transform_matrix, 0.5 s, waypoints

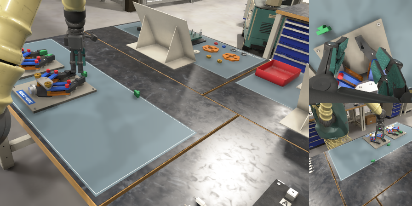R 712 -216 110, 1 0 -100, -98 -19 -1, 60. Base. Camera -342 -632 648, 84 5 -54, 12 -99 9
matrix: 0.191 -0.982 0.007 0.712 -0.982 -0.191 0.003 -0.216 -0.002 -0.008 -1.000 0.110; gripper: 0.060
base: 0.000 0.000 0.000

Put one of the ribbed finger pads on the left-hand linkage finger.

matrix: 0.534 -0.846 -0.001 0.697 -0.846 -0.534 -0.007 -0.417 0.005 0.005 -1.000 0.094; gripper: 0.059
